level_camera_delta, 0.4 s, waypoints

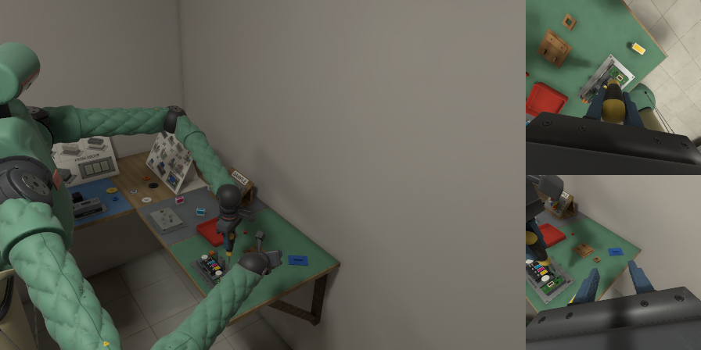R 67 919 1075, 31 47 82, 92 -35 -15, 52. L -85 976 1201, 0 100 0, -42 0 -91, 29. Base. Camera 1177, 2 49 87, 100 -4 0

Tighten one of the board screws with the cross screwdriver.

R500500500500500500500 L500499500500442500471 B500500500
